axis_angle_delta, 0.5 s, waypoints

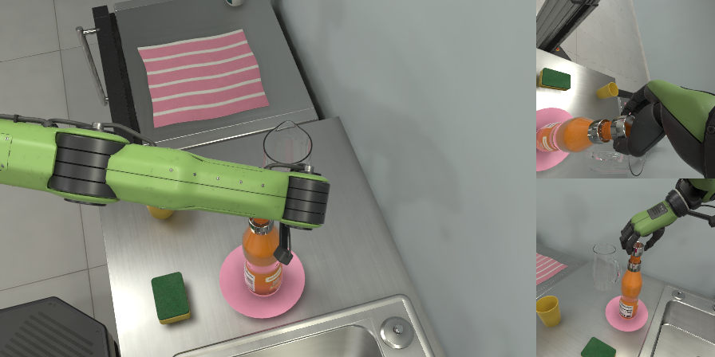R 354 -627 314, 42 3 -91, -6 100 0, 38, tips 15 21 124, 21 73 125, 4 75 125, -13 69 122. Camera -133 -930 1232, 49 29 -82, 49 -87 -1

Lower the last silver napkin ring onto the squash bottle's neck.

position: -0.1 0.0 -2.8; rotation: 0.01 0.01 -1.00 5.1; gripper: 2.3; thumb: 0.1 2.8 -0.8; index: -0.1 -1.7 -0.4; middle: 0.1 -1.1 -0.3; ring: 0.0 0.0 0.0
